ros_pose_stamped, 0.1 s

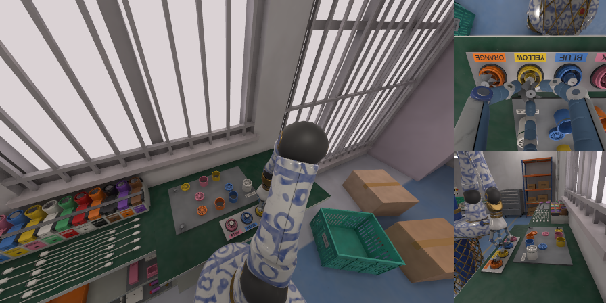R 336 -234 836, 0 0 -100, 50 86 0, 35, tips 0 -24 146, 23 13 146, -22 13 146. Base. Camera 17 116 1548, 70 -32 -63, -42 -91 0
pose: {position: {x: 0.3357, y: -0.2344, z: 0.8361}, orientation: {x: -0.260, y: -0.966, z: -0.002, w: 0.001}}
gripper: {position: 0.0347}
thumb: {thumb_x: 0.0000, thumb_y: -0.0245, thumb_z: 0.1459}
index: {index_x: 0.0227, index_y: 0.0126, index_z: 0.1460}
middle: {middle_x: -0.0220, middle_y: 0.0129, middle_z: 0.1463}
base: {forward: 0.0000, left: 0.0000, turn_left: 0.000}

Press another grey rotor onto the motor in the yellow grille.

pose: {position: {x: 0.3354, y: -0.2355, z: 0.8198}, orientation: {x: -0.260, y: -0.966, z: -0.001, w: 0.000}}
gripper: {position: 0.0201}
thumb: {thumb_x: 0.0000, thumb_y: -0.0126, thumb_z: 0.1409}
index: {index_x: 0.0063, index_y: 0.0044, index_z: 0.1383}
middle: {middle_x: -0.0067, middle_y: 0.0034, middle_z: 0.1389}
base: {forward: 0.0002, left: 0.0000, turn_left: 0.000}
